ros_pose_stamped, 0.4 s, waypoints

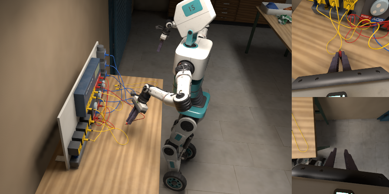R 415 -439 191, 25 2 -97, 10 -100 0, 32. L 306 473 108, 35 34 -87, 70 -71 1, 12. Base. Camera -196 1679 1274, 25 -76 -59, -93 -35 6
right_pose: {position: {x: 0.4149, y: -0.4394, z: 0.1913}, orientation: {x: -0.991, y: -0.049, z: -0.124, w: 0.006}}
right_gripper: {position: 0.0320}
left_pose: {position: {x: 0.3065, y: 0.4734, z: 0.1079}, orientation: {x: -0.894, y: -0.368, z: -0.236, w: 0.094}}
left_gripper: {position: 0.0122}
base: {forward: 0.0000, left: 0.0000, turn_left: 0.000}

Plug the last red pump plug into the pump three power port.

right_pose: {position: {x: 0.4151, y: -0.4393, z: 0.1911}, orientation: {x: -0.991, y: -0.049, z: -0.124, w: 0.006}}
left_pose: {position: {x: 0.3390, y: 0.3358, z: 0.1027}, orientation: {x: -0.934, y: -0.324, z: -0.140, w: 0.048}}
left_gripper: {position: 0.0002}
base: {forward: 0.0001, left: 0.0000, turn_left: 0.000}
